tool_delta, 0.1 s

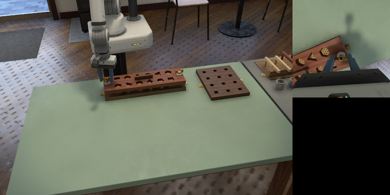R -223 775 1139, 0 100 0, -99 0 15, 41. Base. Camera 1642, -3 62 79, 100 4 0

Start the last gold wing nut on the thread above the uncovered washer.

R500500503500500500490 B500500500
